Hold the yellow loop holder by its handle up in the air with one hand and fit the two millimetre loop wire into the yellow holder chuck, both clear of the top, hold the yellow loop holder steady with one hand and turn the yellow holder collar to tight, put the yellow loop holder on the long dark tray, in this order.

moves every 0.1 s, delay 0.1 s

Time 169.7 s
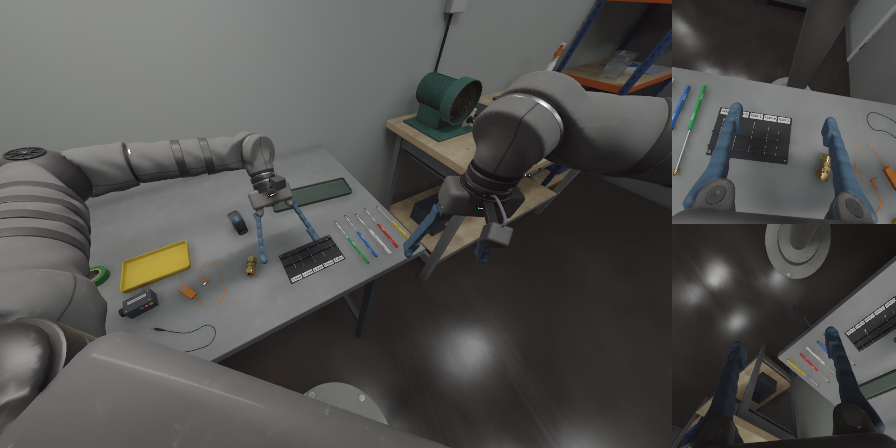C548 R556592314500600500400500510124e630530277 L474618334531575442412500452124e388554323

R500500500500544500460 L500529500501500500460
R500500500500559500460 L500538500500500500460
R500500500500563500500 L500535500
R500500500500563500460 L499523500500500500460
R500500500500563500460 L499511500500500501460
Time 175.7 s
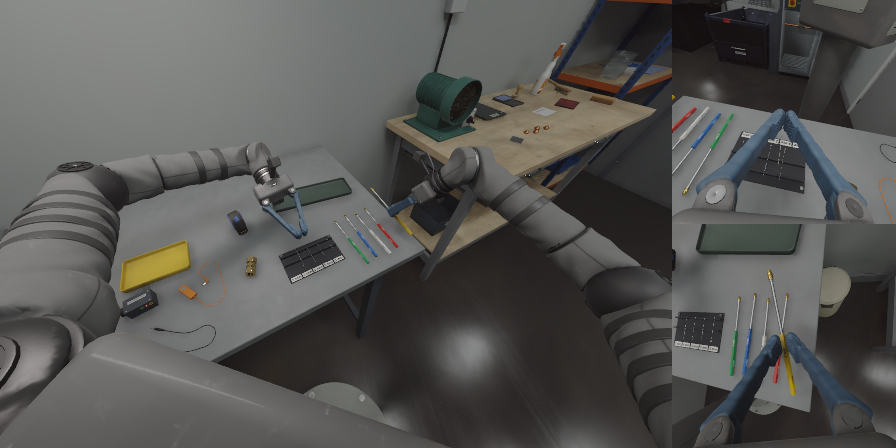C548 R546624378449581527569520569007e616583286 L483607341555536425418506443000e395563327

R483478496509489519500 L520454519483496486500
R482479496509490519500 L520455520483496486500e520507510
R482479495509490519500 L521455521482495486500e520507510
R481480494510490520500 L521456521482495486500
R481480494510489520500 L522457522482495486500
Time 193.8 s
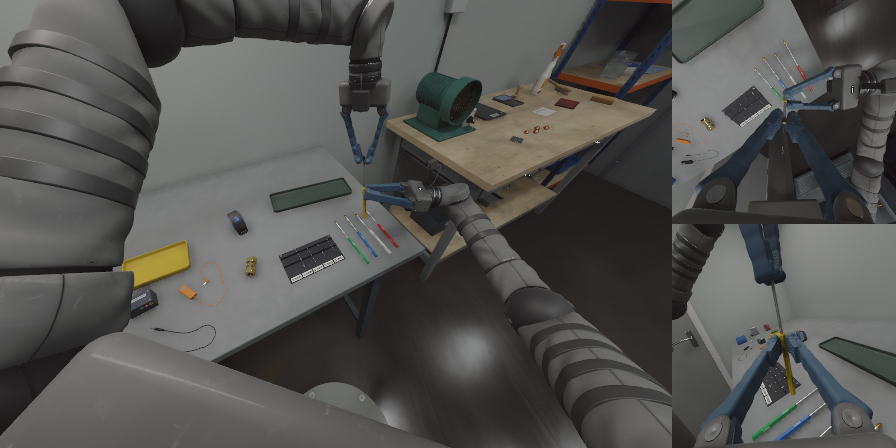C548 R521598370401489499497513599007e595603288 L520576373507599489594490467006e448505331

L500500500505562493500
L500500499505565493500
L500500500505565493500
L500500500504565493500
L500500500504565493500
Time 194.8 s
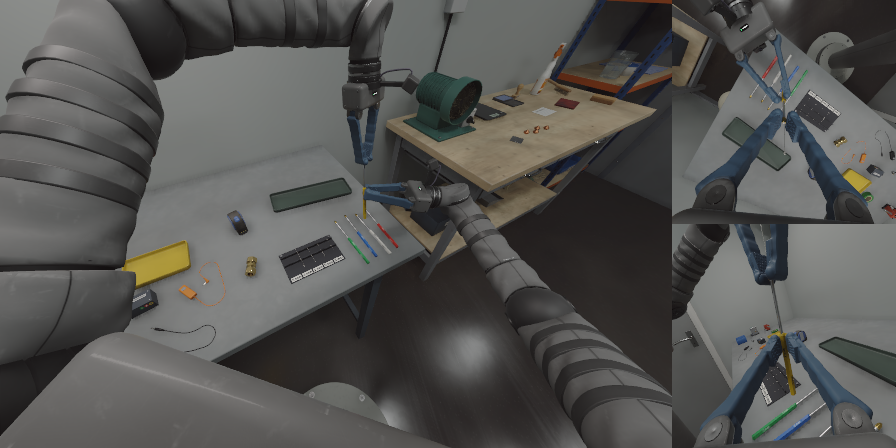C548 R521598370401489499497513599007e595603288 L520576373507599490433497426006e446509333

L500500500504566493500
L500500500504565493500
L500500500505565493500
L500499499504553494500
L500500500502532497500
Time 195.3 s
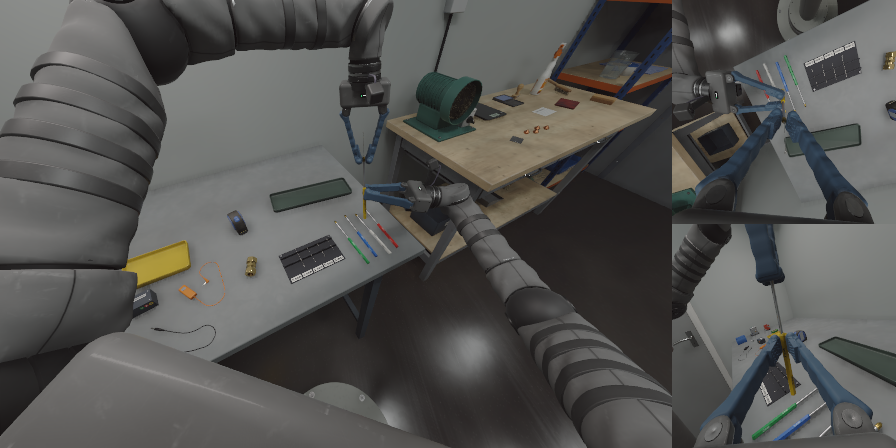C548 R521598370401489499497513599007e595603288 L520576373507599489402509516007e445510334

L500500500501513499500
hold
hold
hold
L500500500500500500512
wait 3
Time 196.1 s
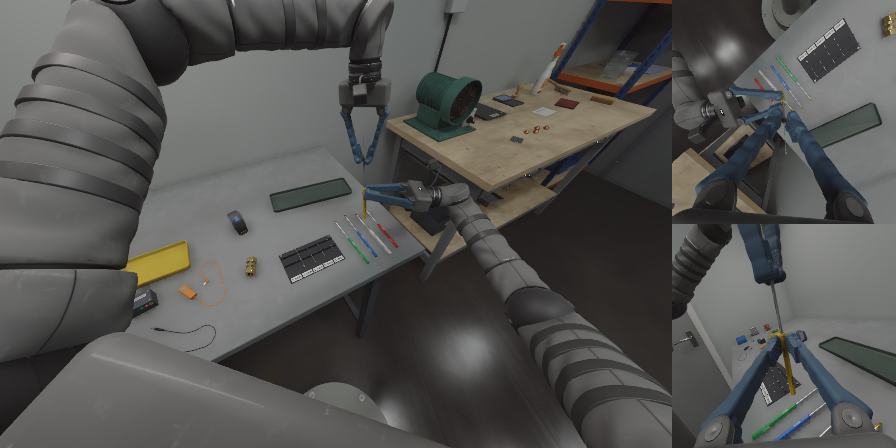C548 R521598370401489499497513599007e595603288 L520576373507599490407510534007e445511334

hold
hold
L500500500499488501500
L500500500497468503500
L500500500496449506500
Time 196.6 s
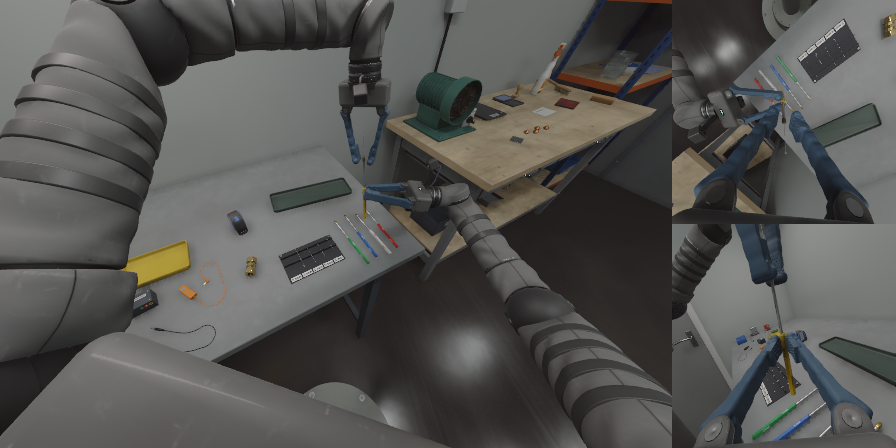C548 R522598370401489499497513599007e595603288 L520576372507599490405510531019e445511334

L500500500496440507500e502495498
L500500500496437507500e502494497
L500500500496436507500
L500503500499448508500
L501508499506469510500
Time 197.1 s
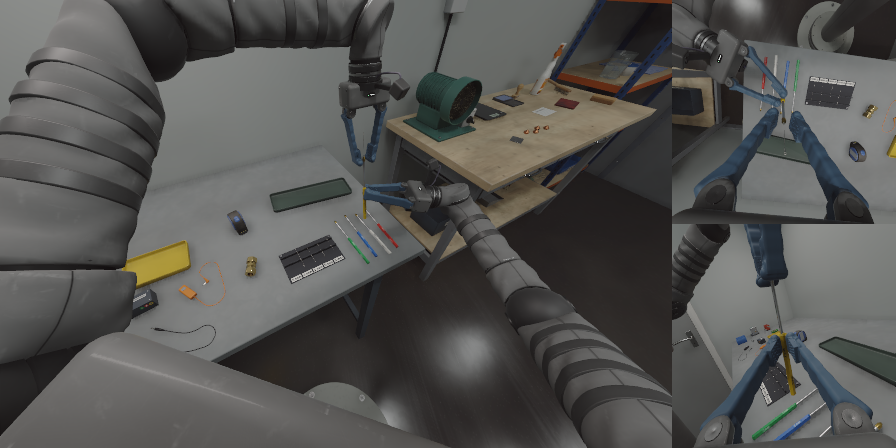C548 R521598370401489499497513599007e595603288 L520576373507599490415500447019e446509333

L502513498512487513500
L502515498514497514500
L501516498515500515500
L501516499515501515500
L502516498515501515500
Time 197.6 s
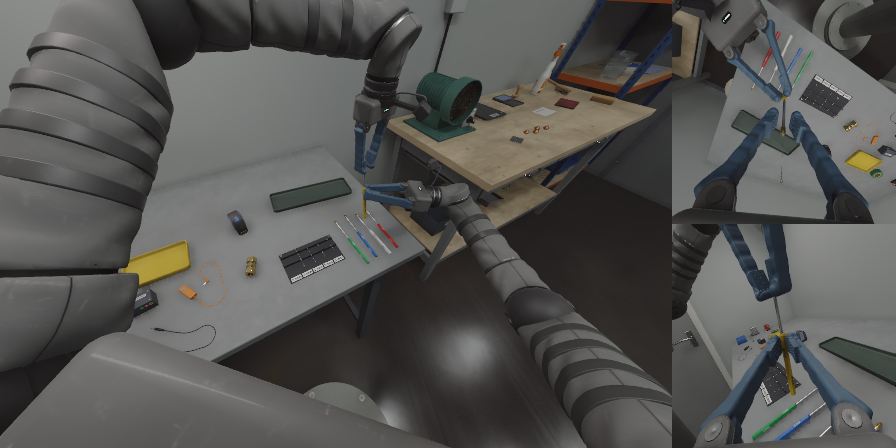C548 R521598370401489499497513599007e595603288 L520581372493600503433497426019e453505330

L502515498515500515500
L502515498515500516500
L502515498515500516500
L502512498512501513500
hold
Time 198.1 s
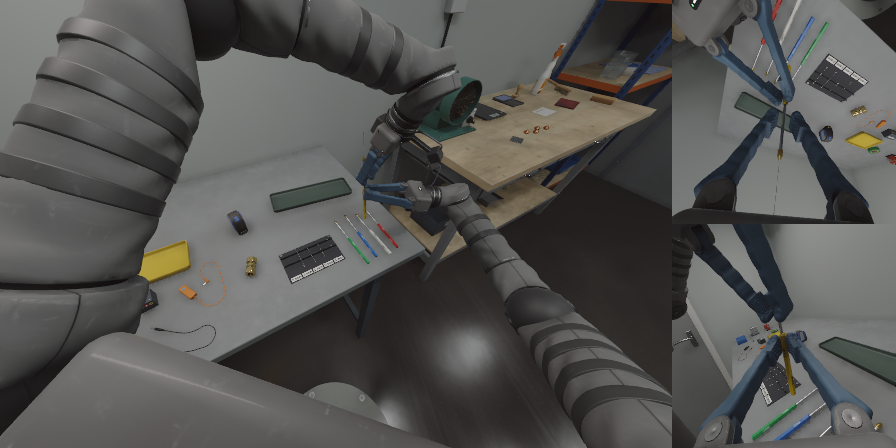C548 R522598370401489498497513599007e595603288 L521589371468591527433498426019e468502326

hold
hold
hold
L500500500500500500481
hold
hold
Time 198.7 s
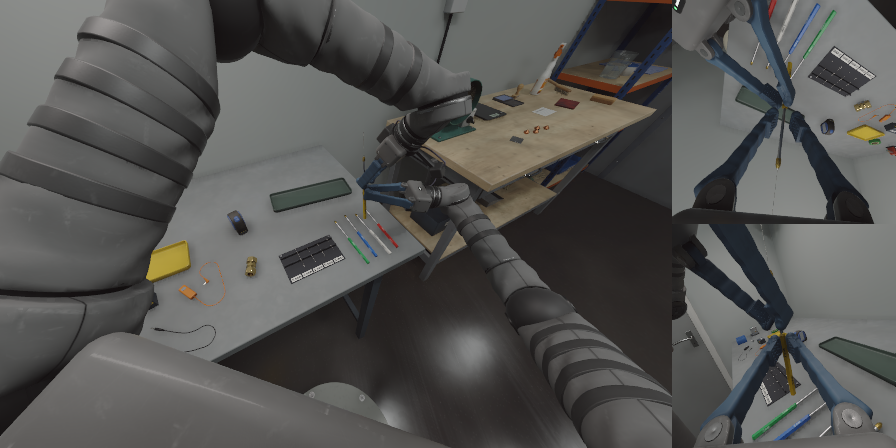C548 R521598370401489499497513599007e595603288 L521590371462587533433499426019e473502324

hold
hold
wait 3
R500500500500500500522
hold
hold
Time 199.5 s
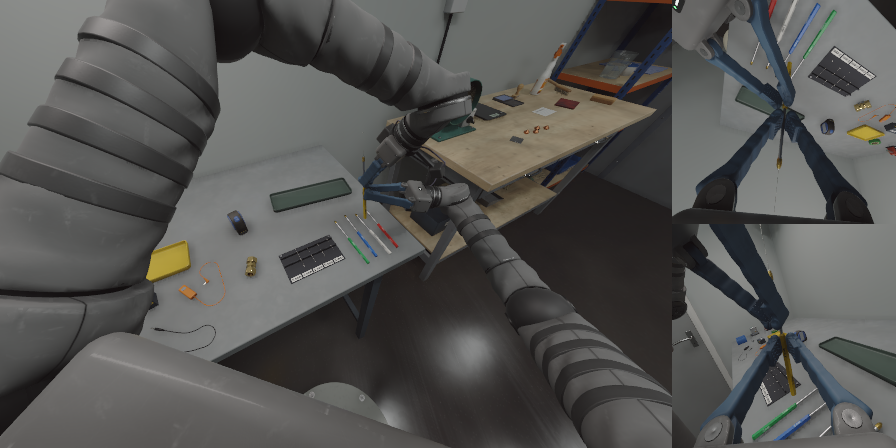C548 R522598370401489499497513599007e595603288 L521590371462587533433499426003e473502324

hold
hold
hold
R508501499
R522503498
R536504493
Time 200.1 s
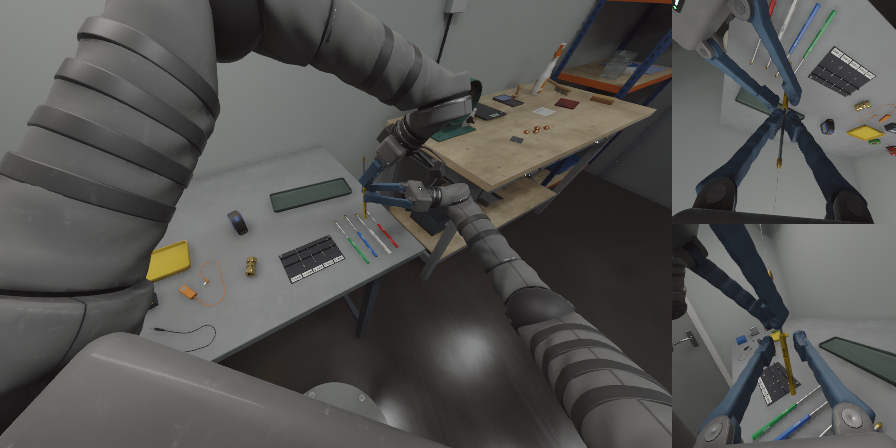C548 R522598370401489499497513599029e595603288 L521590371462587533433499426003e473502324

R545503486
R544502480 L497499503500498498500
R537501477 L491496510499496494500
R524501481 L484497517498493489500
R512500488 L480502521497490485500
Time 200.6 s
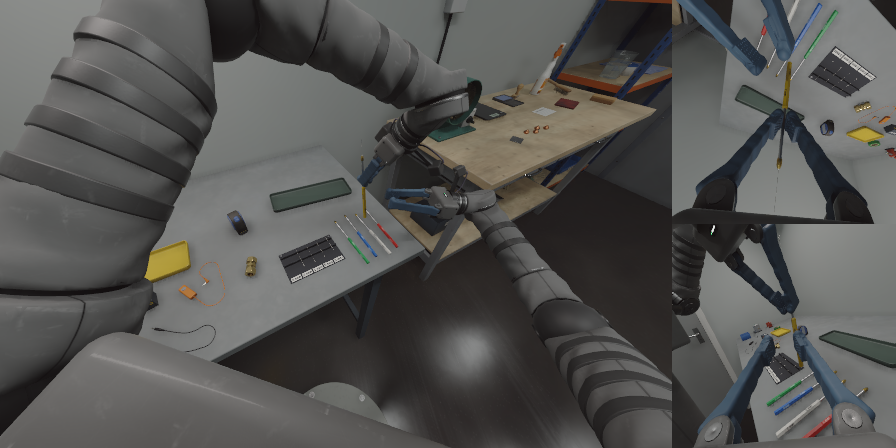C548 R539600364401489499498513599029e606603281 L520590372464588532434500425003e471502325

L478509523497489482500
L477513525497488481500
R500500500 L477515525497488481500
L478515525497488481500
L479516524496488481500
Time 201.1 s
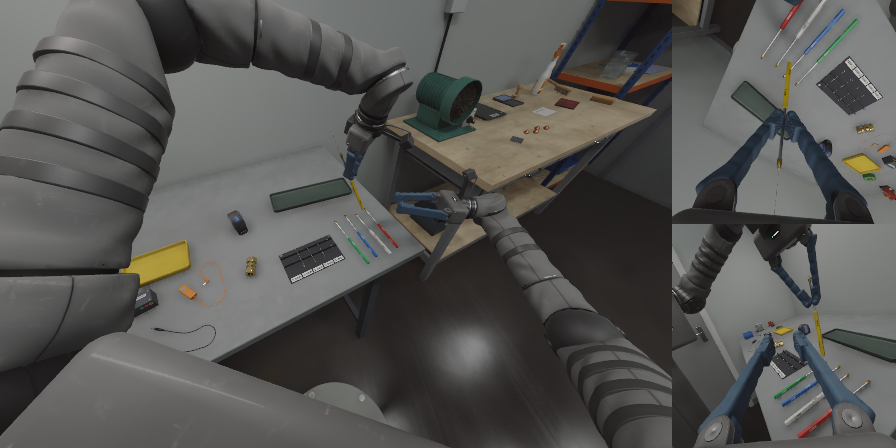C548 R542600361401489499497513599029e609604278 L512592381481595524447511416003e450507332

L479516523496488480500
L479517524497487480500
L479518523497487480500
L479519523497487481500
L479519524497488481500
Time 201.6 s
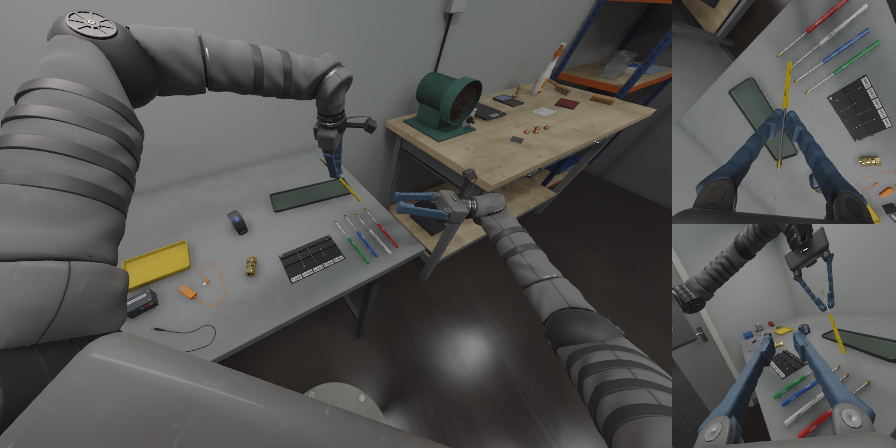C548 R542600361401489499497513599029e609604279 L503600392506598517469518407003e429519336

L479519523497488481500
L480519523497488480500
L480520523497488480500
L481521522497488480500
L481521522497487481500
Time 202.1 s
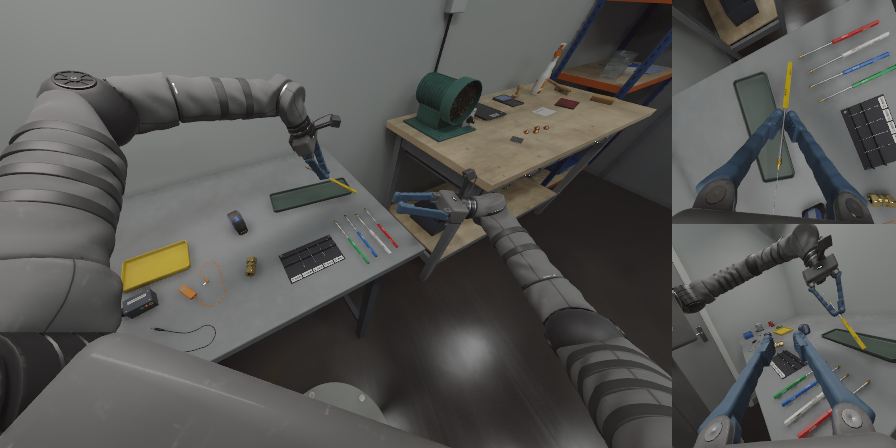C548 R542600361401489499497513599029e609604279 L493609403534593515495518402003e412534335

L481522522497487481500
L481522522497487481500
L481524521497487480500
L483524520497487480500
L484525518497488480500
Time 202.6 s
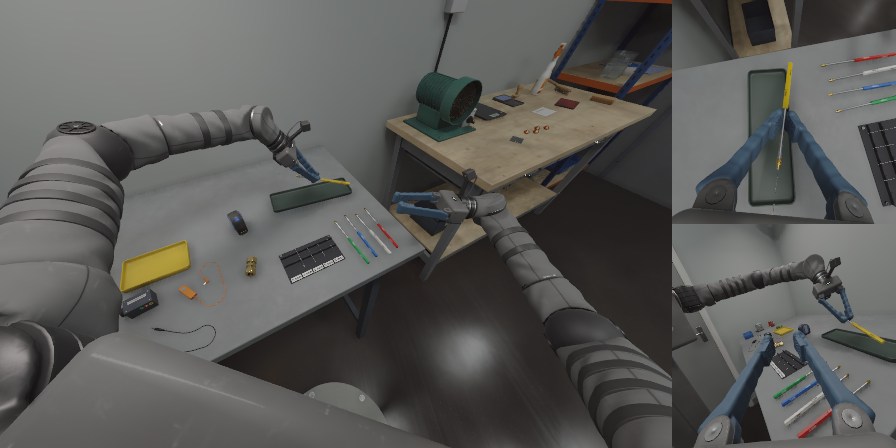C548 R542600361401489499497513599029e609604279 L485618412556581519518510402003e402550332

L487525516498489483500
L489526512499491487500
L493522508499494492500
L496514504
hold
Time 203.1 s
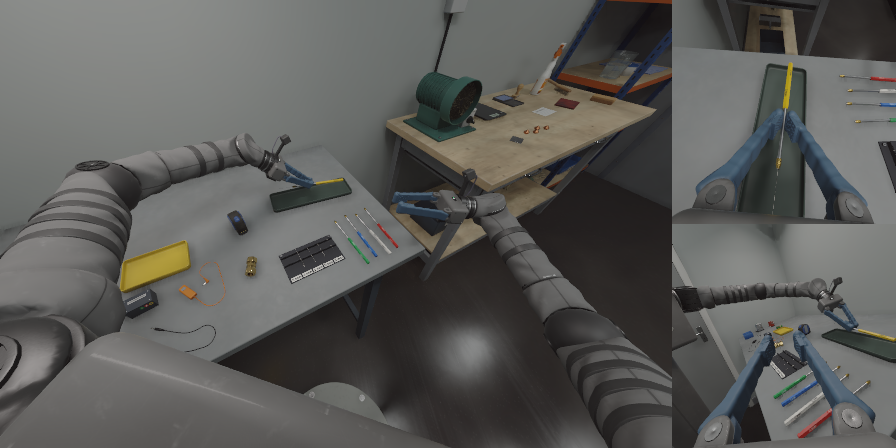C548 R542600361401489499497513599029e609604279 L479629419570566526534500406003e398565329

hold
hold
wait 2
L499507500501500499500
L499514500
L499518499
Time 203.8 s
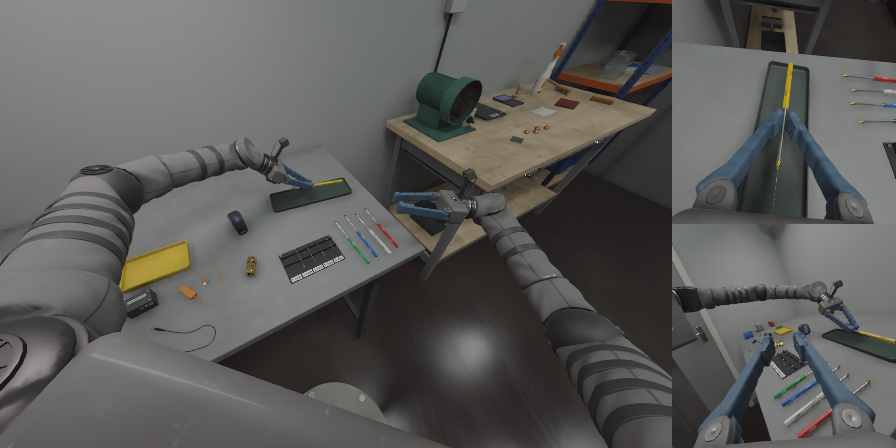C548 R542600361401489499497513599029e609604279 L479631419571566526535500406003e399566329

L500516500500500499500
L500513500
L500510500
hold
L499503500
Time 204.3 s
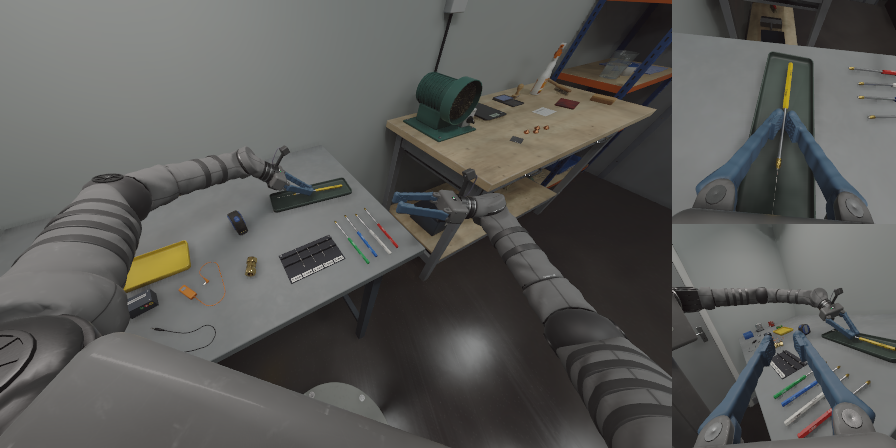C548 R542600361401489499497513599029e609604279 L479638419572565526535500406003e400570329

hold
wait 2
L500500500500500500510
L500500500500500500507
hold
hold
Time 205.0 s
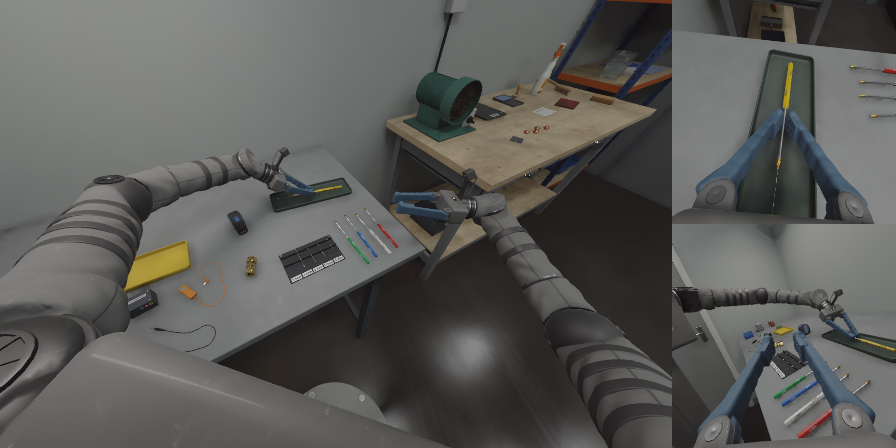C548 R542600361401489499497513599029e609604279 L479639419572564527535500406003e400571329

hold
hold
L499494499
L498483498e493487499
L493470494
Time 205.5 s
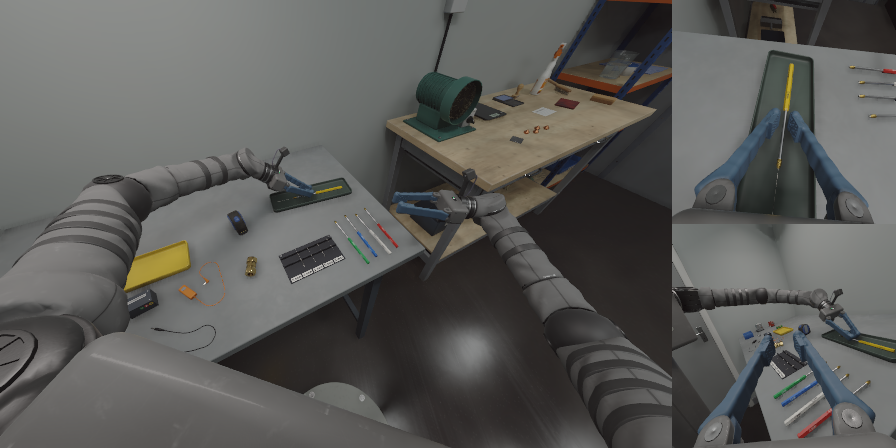C548 R542600361401489499497513599029e609604279 L479638419572565527535500406013e400571329

L488458488
L480452481
L474450475
L470454471
L468459469
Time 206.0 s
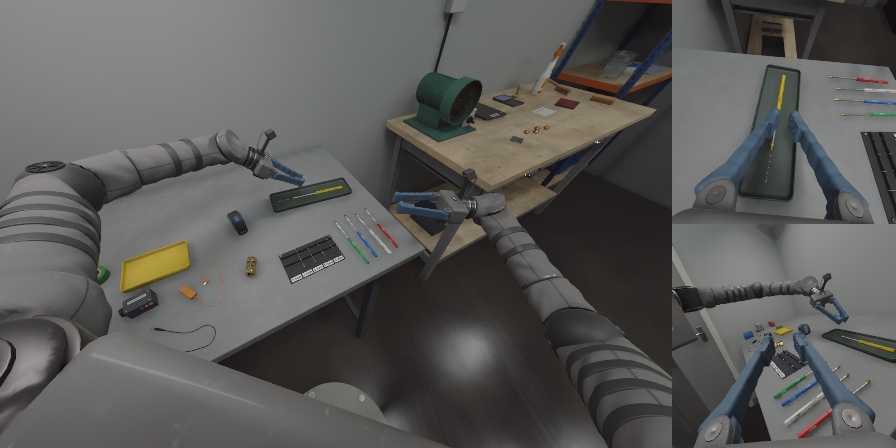C548 R542600361401489499497513599029e609604279 L471619412571565527535501406013e388560323

L474469475
L484482484
hold
hold
hold
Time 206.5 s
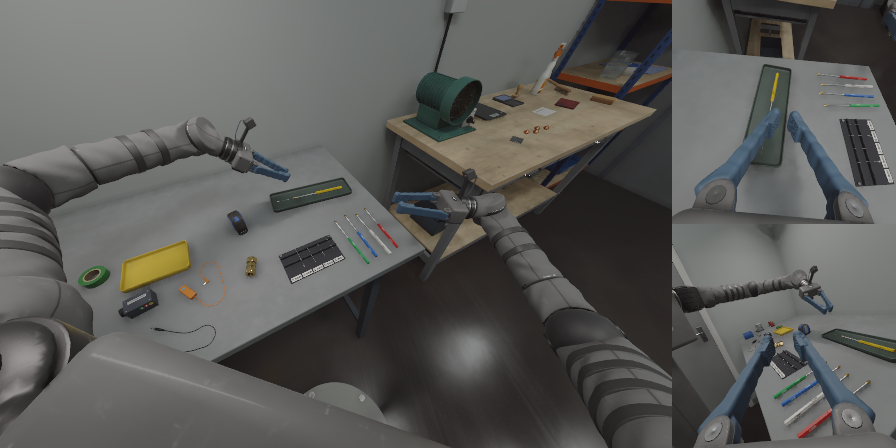C548 R542600361401489499497513599029e609604279 L463609404571565527535500406013e377554313

hold
hold
hold
hold
hold
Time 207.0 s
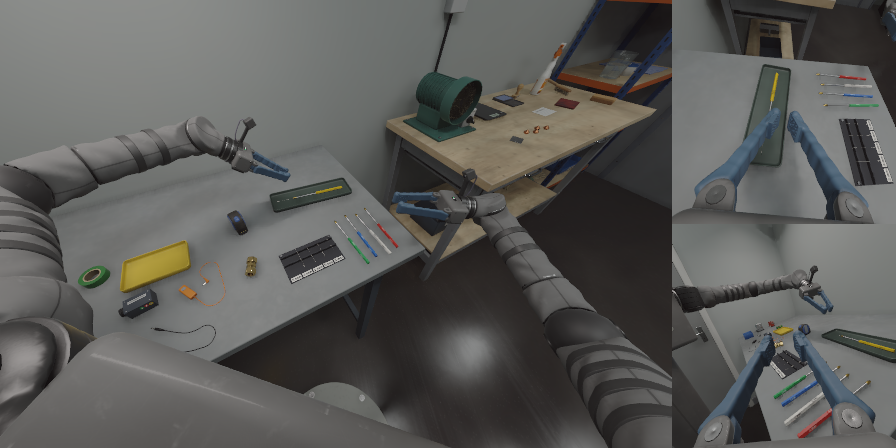C548 R542600361401489499497513599029e609604279 L463609404572565527535500406013e378554313

hold
hold
hold
hold
hold
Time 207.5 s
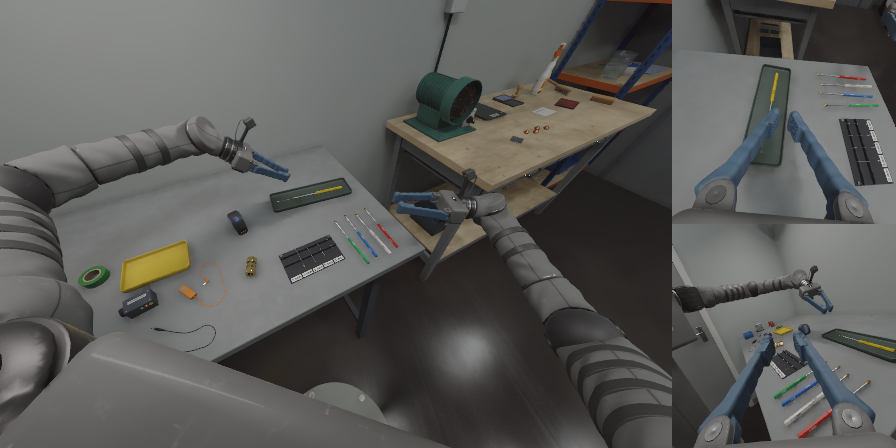C548 R542600361401489499497513599029e609604279 L463609404572565527535500406013e378554313

done
